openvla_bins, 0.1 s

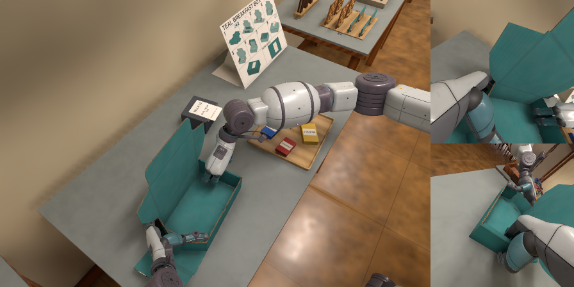R 5 109 1078, -9 45 89, -55 72 -42, 5, tips 23 51 149, 30 75 154, 6 77 154. L -108 241 945, 53 -32 78, 84 20 -50, 119, tips 16 45 129, 30 -150 139, 4 -152 140. Base. Camera 942, 1 -62 -79

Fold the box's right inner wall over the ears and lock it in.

130 126 130 127 129 131 0 128 128 128 128 128 128 128 128 128 128 126 128 126 130 126 255 131 124 132 128 129 127 130 128 126 128 128 128
